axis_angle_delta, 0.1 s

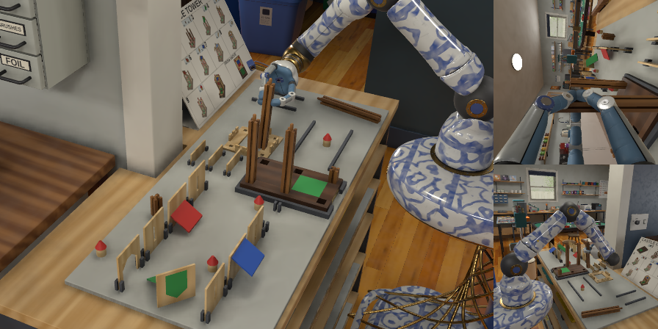R 537 173 202, 4 100 -8, -42 -6 -91, 10, tips 0 -4 146, 5 4 147, -24 14 146. Base. Camera 37 1525 991, 30 -77 -57, -92 -40 4

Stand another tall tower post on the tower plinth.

position: -0.7 1.1 -0.3; rotation: 0.44 0.90 -0.05 4.9; gripper: 1.4; thumb: 0.0 2.2 -1.5; index: -2.7 -1.7 -2.4; middle: 2.5 -1.4 -1.4
base: 0.0 0.0 0.0
